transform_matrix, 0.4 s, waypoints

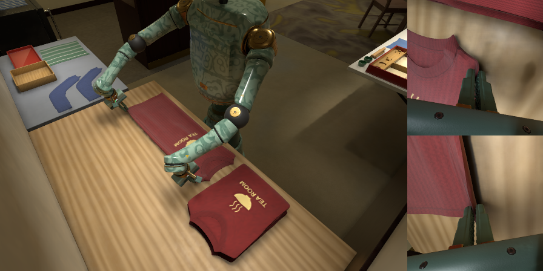R 469 -328 32, -38 0 -93, 93 0 -38, 5. L 462 305 31, -40 0 -92, 92 0 -40, 4. Base. Camera 810 786 949, -44 -52 -73, -77 64 0
right matrix: 0.004 0.925 -0.380 0.469 1.000 -0.005 0.000 -0.328 -0.002 -0.380 -0.925 0.032; gripper: 0.005
left matrix: 0.002 0.918 -0.396 0.462 1.000 -0.001 0.003 0.305 0.002 -0.396 -0.918 0.031; gripper: 0.004
base: 0.000 0.000 0.000

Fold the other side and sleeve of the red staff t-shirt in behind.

right matrix: 0.004 0.933 -0.361 0.482 1.000 -0.006 -0.003 -0.328 -0.005 -0.361 -0.933 0.028; gripper: 0.007
left matrix: 0.003 0.927 -0.376 0.478 1.000 -0.002 0.001 0.305 0.000 -0.376 -0.927 0.027; gripper: 0.006
